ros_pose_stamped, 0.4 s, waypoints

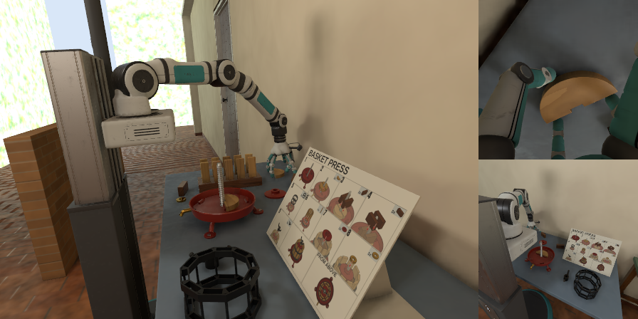R 670 347 21, 6 -1 -100, -99 13 -6, 103, tips 0 -19 147, 110 -36 130, 47 64 147, -47 64 147, -110 -36 130. Base. Camera 178 -1004 470, 19 95 -26, 97 -21 -7
pose: {position: {x: 0.6700, y: 0.3475, z: 0.0215}, orientation: {x: -0.659, y: 0.752, z: -0.024, w: 0.019}}
gripper: {position: 0.1026}
thumb: {thumb_x: 0.0000, thumb_y: -0.0188, thumb_z: 0.1469}
index: {index_x: 0.1103, index_y: -0.0357, index_z: 0.1302}
middle: {middle_x: 0.0471, middle_y: 0.0642, middle_z: 0.1466}
ring: {ring_x: -0.0468, ring_y: 0.0644, ring_z: 0.1468}
little: {little_x: -0.1104, little_y: -0.0359, little_z: 0.1301}
base: {forward: 0.0000, left: 0.0000, turn_left: 0.000}

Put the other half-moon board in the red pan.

pose: {position: {x: 0.6700, y: 0.3476, z: 0.0216}, orientation: {x: -0.659, y: 0.752, z: -0.024, w: 0.019}}
gripper: {position: 0.0867}
thumb: {thumb_x: 0.0000, thumb_y: -0.0074, thumb_z: 0.1460}
index: {index_x: 0.1117, index_y: -0.0368, index_z: 0.1289}
middle: {middle_x: 0.0431, middle_y: 0.0591, middle_z: 0.1466}
ring: {ring_x: -0.0428, ring_y: 0.0594, ring_z: 0.1468}
little: {little_x: -0.1113, little_y: -0.0364, little_z: 0.1294}
base: {forward: 0.0000, left: -0.0001, turn_left: 0.000}
